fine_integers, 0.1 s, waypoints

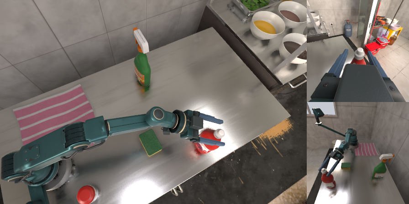R 579 -193 1002, 77 -51 -39, -55 -83 0, 62. Camera 303 -205 1551, 23 34 -91, 88 -47 4
57878,-19313,100240,22764,-6853,15146,6200

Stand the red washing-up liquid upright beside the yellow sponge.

57872,-19306,100243,22700,-6872,15184,2200
